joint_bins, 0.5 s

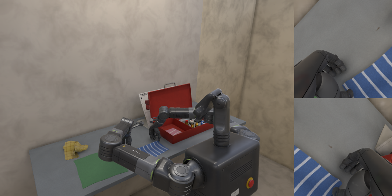R joints 99 23 -92 75 76 -72 46, 614 -81 28, -25 0 -97, 96 14 -24, 44, tips 15 17 124, 21 76 126, 4 76 125, -12 77 121, -28 79 109. L joints 106 30 -104 78 86 -63 43, 614 139 27, -25 0 -97, -96 14 24, 44, tips 15 -17 124, 21 -76 125, 4 -76 125, -13 -77 122, -27 -79 109. Torso joints 206. Base. Camera -382 650 782, 78 -52 -34, -56 -83 -1

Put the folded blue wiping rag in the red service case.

140 130 131 133 137 122 119 117 128 128 128 128 128 128 128 128 128 128 128 128 128 128 128 140 128 129 127 140 124 112 116 128 128 128 128 128 128 128 128 128 128 128 128 128 128 128 128 128 128 128
